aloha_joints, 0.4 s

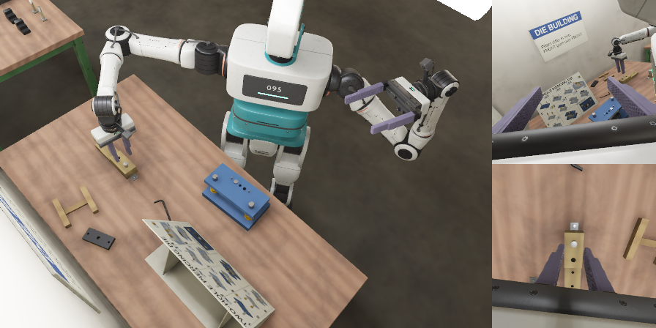R joints 101 95 -99 111 -90 92 -34, 338 -487 119, 0 1 -100, 76 -65 0, 38. L joints 30 54 51 130 -53 91 -8, 282 251 491, 51 -85 -15, -85 -47 -22, 128. Torso joints 397. Base. Camera 1023 2 1283, -54 -4 -84, -18 98 7
[0.526, 0.942, 0.885, 2.263, -0.918, 1.583, -0.131, 1.00, 1.754, 1.658, -1.722, 1.937, -1.569, 1.600, -0.587, 0.29, 0.397, 0.000, 0.000, 0.000]

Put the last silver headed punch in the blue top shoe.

[0.526, 0.942, 0.886, 2.263, -0.918, 1.583, -0.131, 1.00, 1.668, 1.654, -1.785, 1.930, -1.615, 1.459, -0.587, 0.29, 0.397, 0.000, 0.000, 0.000]
